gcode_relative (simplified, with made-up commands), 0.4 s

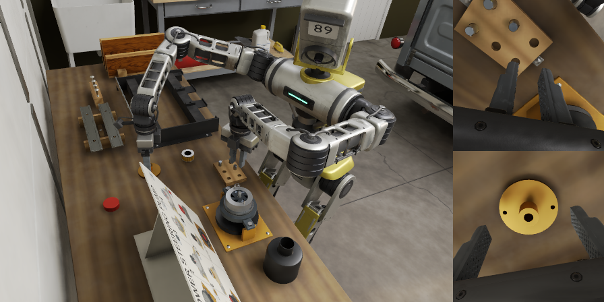R 488 -273 56, 0 0 -100, -56 -83 0, 89. L 283 -62 87, 0 1 -100, -24 97 1, 24. Base. Camera 913 547 828, -54 -57 -63, -76 65 6

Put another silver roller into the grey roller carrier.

T2 G91 G1 X-22.6 Y-28.4 Z-42.9
